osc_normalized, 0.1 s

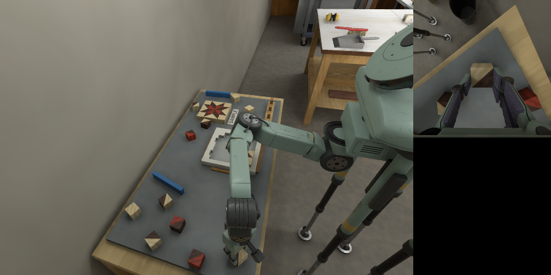R 507 426 907, 0 0 -100, 58 81 0, 41. Base. Camera 473 688 1647, 28 -68 -68, -95 -32 -7

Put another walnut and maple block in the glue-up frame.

[0.010, -0.130, 0.116, -0.001, 0.001, -0.064, 0.45, 0.000, 0.000, 0.000]
